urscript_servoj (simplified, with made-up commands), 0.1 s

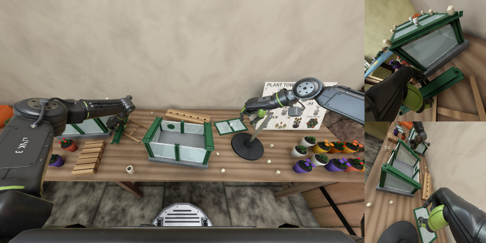R joints 98 72 -103 100 114 -54 -38, 472 -298 234, 0 1 -100, 53 85 1, 15, tips 15 25 124, 15 67 126, 6 44 74, -10 40 66, -21 39 59. L joints 86 31 -124 63 73 -81 133, 555 380 61, -1 2 -100, 5 -100 -2, 37, tips 15 -19 124, 24 -72 126, 7 -72 125, -10 -42 56, -22 -42 51. Torso joints 443. Base. Head 0 49. Camera 102 -1 650, 66 0 -75, 0 -100 0
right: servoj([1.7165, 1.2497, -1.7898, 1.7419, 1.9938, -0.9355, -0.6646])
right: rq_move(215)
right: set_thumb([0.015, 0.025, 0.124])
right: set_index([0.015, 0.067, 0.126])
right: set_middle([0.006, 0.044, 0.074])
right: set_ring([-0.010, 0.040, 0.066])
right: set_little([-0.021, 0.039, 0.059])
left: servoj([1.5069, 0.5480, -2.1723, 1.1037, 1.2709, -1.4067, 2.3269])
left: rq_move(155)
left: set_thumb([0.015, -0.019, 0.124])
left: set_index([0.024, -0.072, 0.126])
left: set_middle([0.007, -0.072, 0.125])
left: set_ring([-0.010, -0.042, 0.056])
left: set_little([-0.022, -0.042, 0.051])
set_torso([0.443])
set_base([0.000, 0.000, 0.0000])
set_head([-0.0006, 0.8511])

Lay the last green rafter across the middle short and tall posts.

right: servoj([1.7181, 1.2502, -1.7890, 1.7424, 1.9937, -0.9373, -0.6635])
right: rq_move(216)
right: set_thumb([0.015, 0.026, 0.125])
right: set_index([0.015, 0.068, 0.126])
right: set_middle([0.006, 0.043, 0.074])
right: set_little([-0.021, 0.039, 0.060])
left: servoj([1.5588, 0.6227, -2.1307, 1.2549, 1.1833, -1.4226, 2.2413])
left: rq_move(194)
left: set_thumb([0.016, -0.030, 0.122])
left: set_index([0.024, -0.065, 0.124])
left: set_middle([0.006, -0.068, 0.124])
left: set_ring([-0.011, -0.042, 0.056])
left: set_little([-0.021, -0.042, 0.051])
set_base([0.000, 0.000, -0.0002])
